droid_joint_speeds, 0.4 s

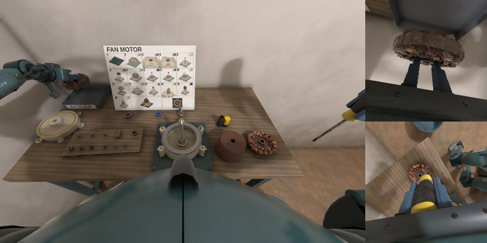R joints 122 87 -90 119 -71 115 -33, 310 -389 293, 1 2 -100, -94 35 0, 29. L joints 74 59 -77 53 -88 32 -10, 681 543 143, 80 1 -61, -2 100 0, 23. Torso joints 388. Base. Head 0 50. Camera 108 1 492, 64 0 -77, 0 -100 0

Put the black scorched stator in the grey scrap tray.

[0.00, 0.00, 0.00, 0.00, 0.00, 0.00, 0.00, 1.00, -0.42, -0.24, 0.17, -0.38, 0.35, -0.30, -0.51, 1.00, 0.000, 0.000, 0.000, 0.000, 0.00, 0.00]
